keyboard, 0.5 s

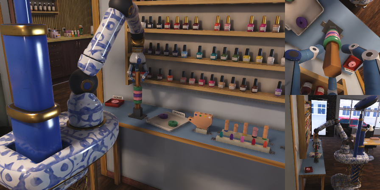R -26 335 1339, 0 100 -1, -91 0 41, 43, tips 0 -29 146, 26 15 147, -26 14 147. Base. Camera 563, 0 31 95, 100 0 0

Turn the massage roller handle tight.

> q58 j1
